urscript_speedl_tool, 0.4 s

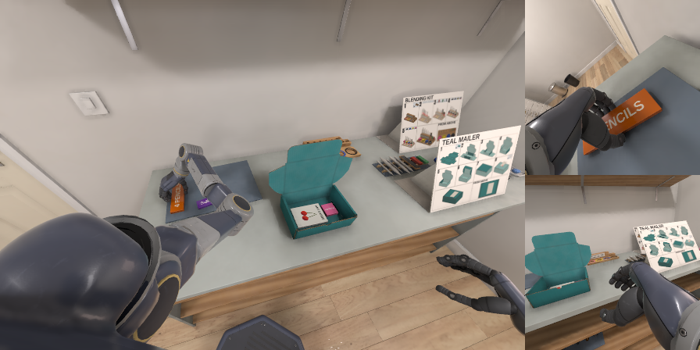R 447 477 139, -59 60 54, 41 -35 84, 52, tips 15 13 125, 21 80 126, 4 80 126, -13 81 122, -27 83 109. L -378 596 501, 0 100 0, 96 0 28, 49, tips 15 -14 125, 21 -78 126, 4 -78 125, -13 -78 122, -28 -78 109. Base. Head 26 44. Camera 618, 0 69 72, 100 0 0

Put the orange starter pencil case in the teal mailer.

speedl(in_tool([0.000, 0.000, 0.001, 0.00, 0.00, 0.00]), a=5) # right
rq_move(118) # right
set_thumb([0.000, 0.000, 0.000]) # right
set_index([0.000, 0.000, 0.000]) # right
set_middle([0.000, 0.000, 0.000]) # right
set_ring([0.000, 0.000, 0.000]) # right
set_little([0.000, 0.000, 0.000]) # right
speedl(in_tool([0.000, 0.001, -0.057, 0.00, 0.00, 0.00]), a=5) # left
rq_move(168) # left
set_thumb([0.001, -0.041, -0.006]) # left
set_index([0.000, 0.026, -0.003]) # left
set_middle([0.000, 0.018, -0.001]) # left
set_ring([0.000, 0.005, -0.002]) # left
set_little([0.000, 0.010, 0.000]) # left
set_base([0.000, 0.000, 0.000])
set_head([0.00, 0.00])
